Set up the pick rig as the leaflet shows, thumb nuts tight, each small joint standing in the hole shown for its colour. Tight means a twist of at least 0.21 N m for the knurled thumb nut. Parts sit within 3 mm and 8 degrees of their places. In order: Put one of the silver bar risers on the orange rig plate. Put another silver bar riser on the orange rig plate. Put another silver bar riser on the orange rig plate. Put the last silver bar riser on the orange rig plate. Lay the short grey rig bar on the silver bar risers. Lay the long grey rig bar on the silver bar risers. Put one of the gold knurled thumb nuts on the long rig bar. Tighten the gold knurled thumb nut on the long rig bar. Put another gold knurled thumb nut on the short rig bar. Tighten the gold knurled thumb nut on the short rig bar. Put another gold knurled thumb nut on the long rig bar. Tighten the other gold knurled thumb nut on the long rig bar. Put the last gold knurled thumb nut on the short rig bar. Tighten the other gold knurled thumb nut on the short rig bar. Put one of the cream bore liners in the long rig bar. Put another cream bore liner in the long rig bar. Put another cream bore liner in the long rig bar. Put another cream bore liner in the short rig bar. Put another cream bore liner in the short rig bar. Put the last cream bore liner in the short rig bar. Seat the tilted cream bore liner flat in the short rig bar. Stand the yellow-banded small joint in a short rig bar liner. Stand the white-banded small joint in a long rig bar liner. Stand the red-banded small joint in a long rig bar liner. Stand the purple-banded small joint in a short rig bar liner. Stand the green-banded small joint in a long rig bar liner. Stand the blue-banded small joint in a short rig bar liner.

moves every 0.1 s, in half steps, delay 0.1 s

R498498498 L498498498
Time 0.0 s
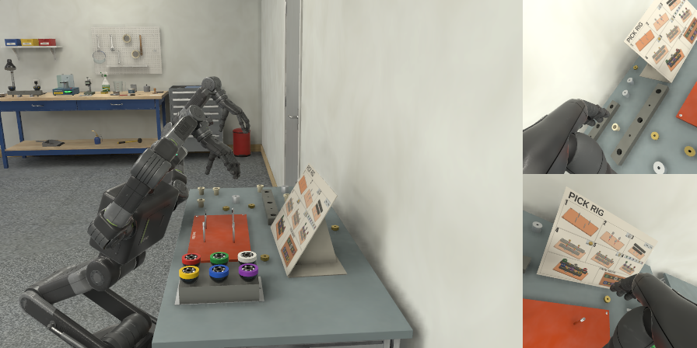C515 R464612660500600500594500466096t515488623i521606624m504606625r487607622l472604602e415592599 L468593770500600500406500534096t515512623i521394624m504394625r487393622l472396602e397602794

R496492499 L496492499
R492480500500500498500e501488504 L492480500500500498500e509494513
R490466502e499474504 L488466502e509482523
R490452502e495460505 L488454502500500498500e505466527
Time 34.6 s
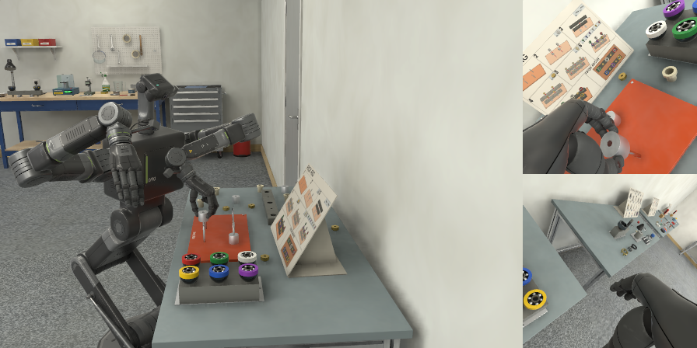C515 R415598553500600500544500410096t515488623i521606624m504606625r487607622l472604602e334586582 L447649654500600500403500525027t515475624i524433626m506433625r490457556l478458551e485579702

L498506502
L500506502
L500506502
L498504502
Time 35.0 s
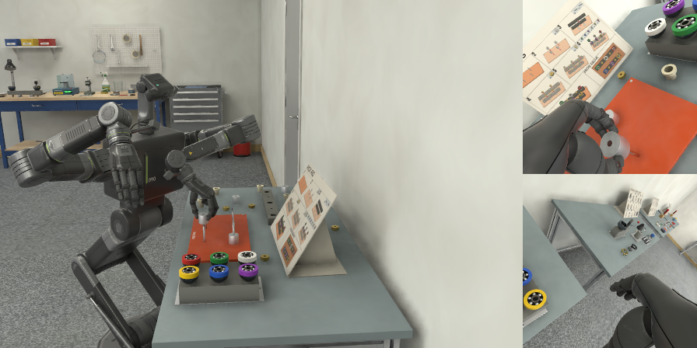C515 R415598553500600500544500410096t515488623i521606624m504606625r487607622l472604602e334586582 L447651654500600500403500525027t515475624i524433626m506433625r490457556l478458551e485580701

L498502502
hold
hold
Li497514496m501510497
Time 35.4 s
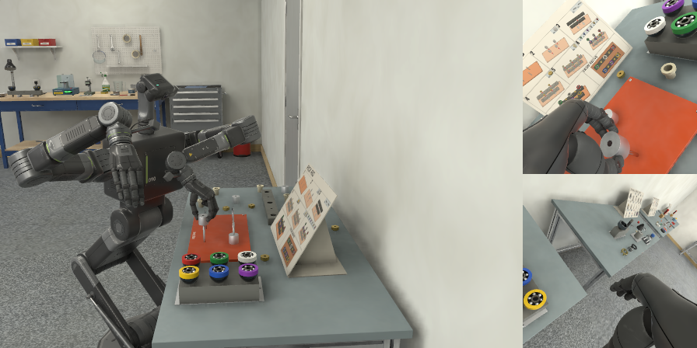C515 R415598553500600500544500410096t515488623i521606624m504606625r487607622l472604602e334586582 L447652654500600500403500525027t515475624i524433626m506433625r490457556l478458551e485580701

L501502504
L501510504
L498526502
L498542502e495522485
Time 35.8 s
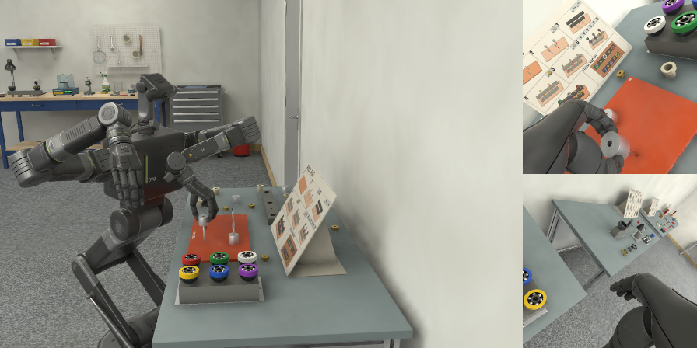C515 R415598553500600500544500410096t515488623i521606624m504606625r487607622l472604602e334586582 L447653654500600500403500525027t515475624i523433626m506433625r490457556l478458551e485582700

L500554502e495528483
L500560502e495532483
L498550502
L498534502
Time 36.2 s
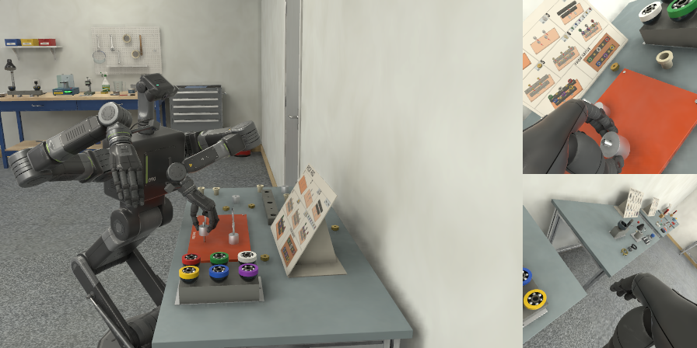C515 R415598553500600500544500410096t515488623i521606624m504606625r487607622l472604602e334586582 L447663654500600500403500525027t515475624i523433626m506433625r490457556l478458551e485587698

L498520502t501488497i499507498m500505498
L500510502t500501500i500501500m500501500
Li500499500m500499500
Lt500501500i500498500m500498500
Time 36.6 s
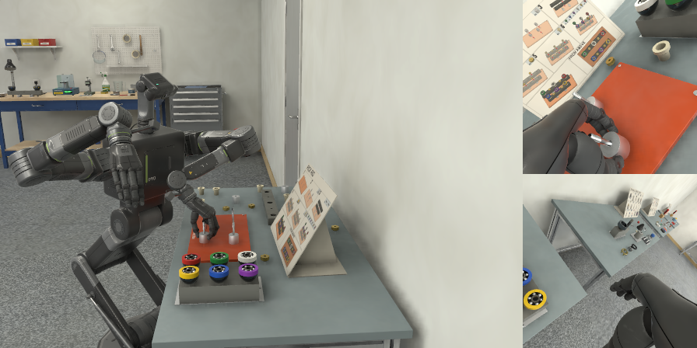C515 R415598553500600500544500410096t515488623i521606624m504606625r487607622l472604602e334585582 L447669654500600500403500525030t514477624i524432626m506433626r490457556l478458551e484590696

Lt500501500i500498500m500497500
Lt500502500i500497500m500497500
Lt501508500i500491500m500491500r500502504l500502502
Ll501502503
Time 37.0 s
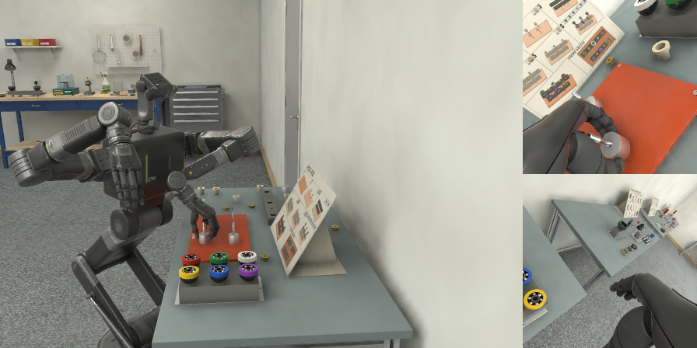C515 R415598553500600500544500410096t515488623i521606624m504606625r487607622l472604602e334585582 L447669654500600500403500525035t514479624i524429626m506429626r490457556l478458551e484590696

Lt501505500r500502507l501502506
Lt500501500
L498494502l500501503
L498488502r500500502l500500502
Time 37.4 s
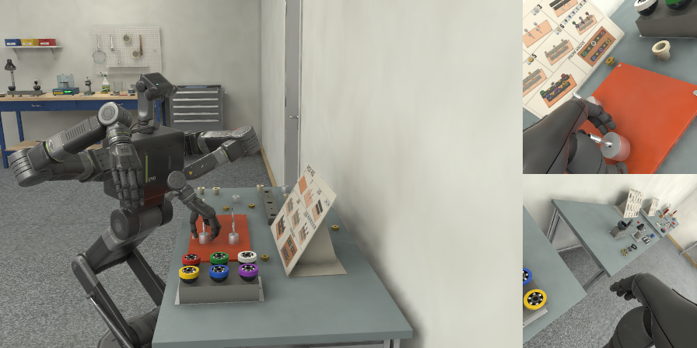C515 R415598553500600500544500410096t515488623i521606624m504606625r487607622l472604602e334585582 L447669654500600500403500525049t515485624i524421626m506422626r490459562l479461557e485590696

L500474502r500500502l500500502
L501458504r500500502
L501440504
L500426502
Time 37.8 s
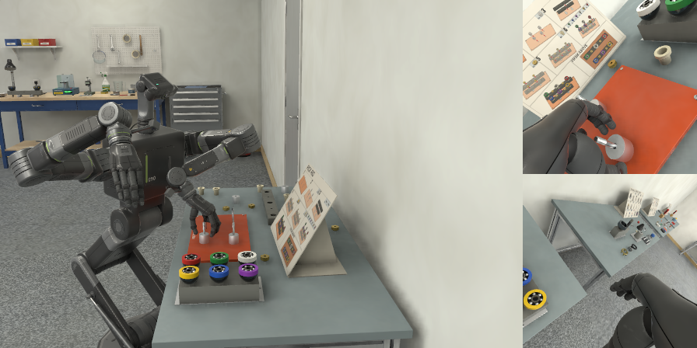C515 R415598553500600500544500410096t515488623i521606624m504606625r487607622l472604602e334585582 L447663654500600500403500525048t515485624i524421626m506422626r490459565l479461559e485586698

L498424502e499454516
L498432502e497456517
L500448502
L500464502
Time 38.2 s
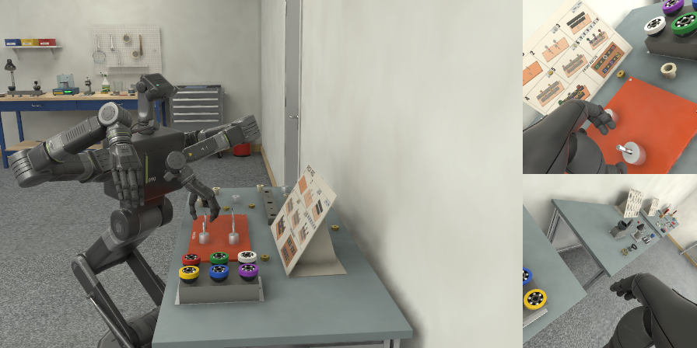C515 R415599553500600501544501410096t515488623i521606624m504606625r487607622l472604602e334586582 L447650654500600500403500525048t515485624i524421626m506422626r490459565l479461559e485579701

L499482504
hold
hold
hold
